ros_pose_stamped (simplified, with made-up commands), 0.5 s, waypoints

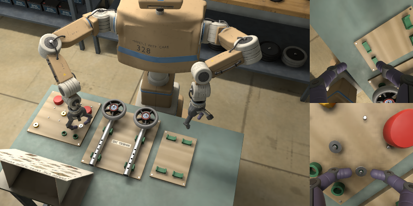R 409 -341 7, 0 0 -100, -60 80 0, 31, tips 0 -24 130, 0 23 131. L 399 218 171, 0 0 -100, 79 -62 0, 57, tips 0 37 146, 0 -36 147. Base. Camera 1173 145 1344, -59 -8 -81, -15 99 1
right_pose: {position: {x: 0.4094, y: -0.3408, z: 0.0069}, orientation: {x: -0.316, y: 0.949, z: 0.001, w: 0.001}}
right_gripper: {position: 0.0312}
right_thumb: {thumb_x: 0.0000, thumb_y: -0.0244, thumb_z: 0.1303}
right_index: {index_x: 0.0000, index_y: 0.0234, index_z: 0.1307}
left_pose: {position: {x: 0.3994, y: 0.2180, z: 0.1712}, orientation: {x: 0.899, y: 0.437, z: 0.001, w: 0.000}}
left_gripper: {position: 0.0567}
left_thumb: {thumb_x: 0.0000, thumb_y: 0.0369, thumb_z: 0.1456}
left_index: {index_x: 0.0000, index_y: -0.0364, index_z: 0.1465}
base: {forward: 0.0000, left: 0.0000, turn_left: 0.000}

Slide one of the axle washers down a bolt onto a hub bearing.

right_pose: {position: {x: 0.4094, y: -0.3407, z: 0.0070}, orientation: {x: -0.316, y: 0.949, z: 0.001, w: 0.001}}
right_gripper: {position: 0.0172}
right_thumb: {thumb_x: 0.0000, thumb_y: -0.0181, thumb_z: 0.1304}
right_index: {index_x: 0.0000, index_y: 0.0148, index_z: 0.1307}
left_gripper: {position: 0.0572}
left_thumb: {thumb_x: 0.0000, thumb_y: 0.0372, thumb_z: 0.1457}
left_index: {index_x: 0.0000, index_y: -0.0372, index_z: 0.1465}
